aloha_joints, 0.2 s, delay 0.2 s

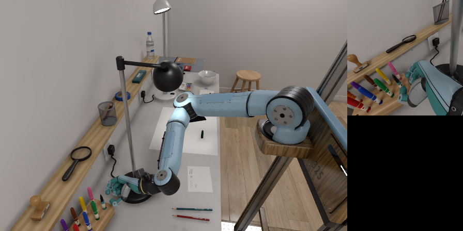R joints 33 107 67 118 -2 -87 -10, 809 155 89, 65 55 -52, 66 -76 1, 16, tips 17 25 106, 17 68 108, 6 43 74, -10 40 66, -21 39 59. Torso joints 699. Camera 489 653 808, 13 -83 -55, -99 -16 0
[0.568, 1.859, 1.173, 2.062, -0.027, -1.526, -0.168, 0.16, 0.017, 0.025, 0.106, 0.017, 0.068, 0.108, 0.006, 0.043, 0.074, -0.010, 0.040, 0.066, -0.021, 0.039, 0.059, 0.699]

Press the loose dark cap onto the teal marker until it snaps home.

[0.665, 1.835, 0.922, 2.286, -0.468, -1.667, -0.092, 0.17, 0.017, 0.025, 0.106, 0.017, 0.069, 0.107, 0.006, 0.044, 0.074, -0.010, 0.040, 0.065, -0.022, 0.039, 0.059, 0.699]
